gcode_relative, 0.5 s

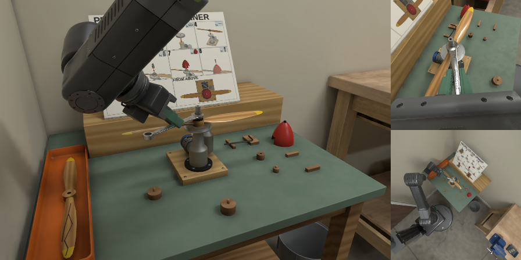R 546 264 167, 29 -65 -70, -91 -42 1, 13. Base. Camera 17 411 396, 85 -32 -42, -35 -94 -1

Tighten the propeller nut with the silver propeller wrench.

G91 G1 X-18.9 Y5.3 Z-1.1 A-0.2 B0.0 C6.6 S0.1
